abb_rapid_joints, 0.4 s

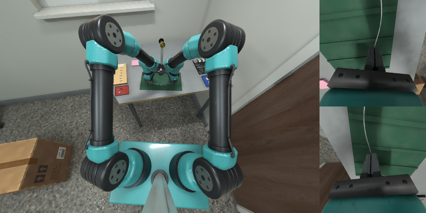R joints -16 55 98 -23 34 -72, 643 -58 40, -2 12 -99, 95 30 1, 1. L joints -12 53 100 -24 34 -72, 641 106 41, -3 -11 -99, -96 26 0, 1. Camera 35 3 723, 48 2 -88, 5 -100 0
T_ROB_R: MoveAbsJ [-16.2,55.0,98.1,-22.6,34.0,-71.6], vmax, fine, tool0;
T_ROB_R: g_MoveTo 0.8;
T_ROB_L: MoveAbsJ [-12.3,52.7,100.2,-23.5,34.1,-72.3], vmax, fine, tool0;
T_ROB_L: g_MoveTo 0.9;

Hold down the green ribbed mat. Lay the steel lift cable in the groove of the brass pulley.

T_ROB_R: MoveAbsJ [-18.0,47.6,95.2,-16.1,40.6,-76.3], vmax, fine, tool0;
T_ROB_R: g_MoveTo 2.1;
T_ROB_L: MoveAbsJ [-14.8,45.2,97.9,-17.8,40.0,-73.6], vmax, fine, tool0;
T_ROB_L: g_MoveTo 2.2;
